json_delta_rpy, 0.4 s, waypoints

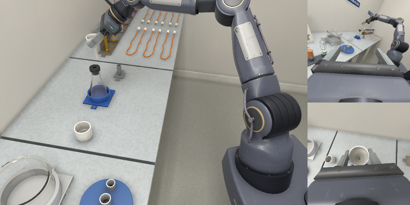R 505 -677 268, 73 -11 -67, -14 -99 0, 57. L 423 181 260, 15 -99 -7, -96 -16 24, 110. Camera 494 124 664, -21 -71 -67, -97 26 4

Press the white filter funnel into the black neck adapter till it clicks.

{"right": {"position": {"x": 15.1, "y": 20.4, "z": -9.6}, "rotation": {"roll": -0.2, "pitch": -0.4, "yaw": 2.0}, "grip": 0.43}, "left": {"position": {"x": 0.0, "y": -0.4, "z": 0.1}}}
